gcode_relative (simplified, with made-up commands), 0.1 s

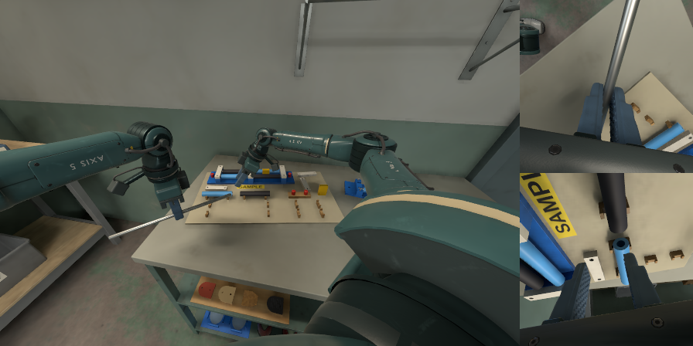R 565 -345 881, 33 40 -86, -78 62 -1, 37. L 481 -98 941, 0 1 -100, 99 -16 0, 9. Base. Head -40 34. Camera 97 -57 1287, 63 -53 -56, -65 -76 0

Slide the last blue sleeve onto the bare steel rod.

T1 G91 G1 X1.0 Y7.7 Z-0.8 A0.0 B0.0 C-0.4 S37.3
T2 G91 G1 X0.0 Y0.0 Z0.0 A0.0 B0.0 C0.0 S0.1
